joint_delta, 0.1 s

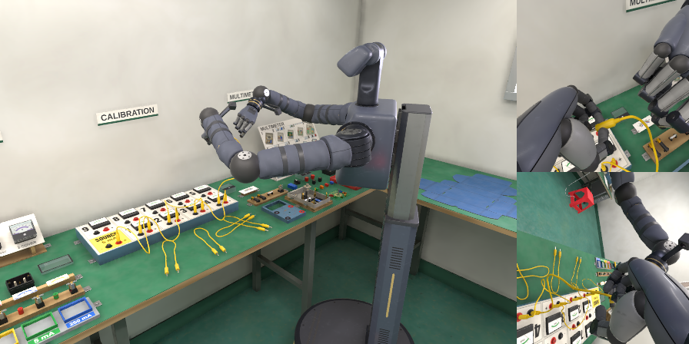R joints 76 39 -58 101 102 -62 -60, 541 -35 335, 44 30 -84, -32 93 16, 11, tips 17 28 106, 17 66 107, 6 43 74, -10 40 66, -21 39 60. L joints 81 33 -68 84 100 -59 15, 590 20 315, -25 -44 -86, -77 63 -9, 0, tips 18 -36 105, 19 -56 107, 7 -45 63, -10 -43 56, -22 -41 51. Torso joints 720. Base. Camera -9 1333 776, 30 -88 -37, -95 -32 0

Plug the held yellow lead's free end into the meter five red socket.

R501479504480511470399500t500500500i500500500m500500500r500500500l500500500 L487483501488522485487500t502482490i505519485m500500500r500500500l501501501 B500500500
